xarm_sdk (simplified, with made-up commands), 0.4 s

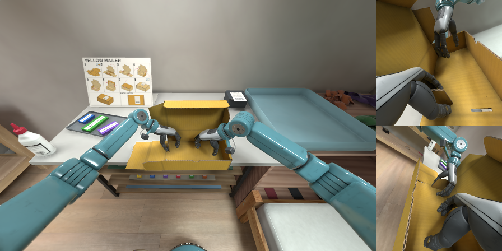R 489 -82 958, -1 0 -100, 55 84 0, 66, tips 15 6 125, 21 87 125, 4 88 125. L 535 82 919, -23 -14 -96, -46 89 -2, 38, tips 15 -20 124, 21 -72 126, 5 -72 124. Base. Head 0 42. Camera 132 0 1429, 74 0 -67, 0 -100 0
right.set_servo_cartesian([488.6, -82.4, 958.0, -179.8, -0.4, 146.8])
right.set_gripper_position(586)
right.move_thumb(15.2, 6.3, 124.6)
right.move_index(21.0, 87.4, 125.5)
right.move_middle(4.2, 87.6, 125.3)
left.set_servo_cartesian([535.3, 82.2, 918.6, -178.7, -15.9, -153.0])
left.set_gripper_position(333)
left.move_thumb(14.9, -19.5, 124.5)
left.move_index(20.9, -71.9, 125.7)
left.move_middle(4.5, -72.4, 124.4)
base.move(0.0, 0.0, 0.0)
head.move(-0.1, 42.0)

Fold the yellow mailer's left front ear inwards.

right.set_servo_cartesian([493.4, -70.6, 908.7, -178.8, 0.0, 146.5])
right.set_gripper_position(588)
right.move_thumb(15.2, 6.7, 124.6)
right.move_index(20.9, 87.3, 125.5)
right.move_middle(4.3, 88.2, 126.1)
left.set_servo_cartesian([535.2, 82.0, 917.7, -178.8, -16.0, -153.1])
left.set_gripper_position(398)
left.move_thumb(15.0, -17.1, 124.3)
left.move_index(20.9, -74.3, 125.5)
left.move_middle(3.7, -80.5, 125.3)
base.move(0.1, 0.0, 0.0)
head.move(0.1, 42.1)
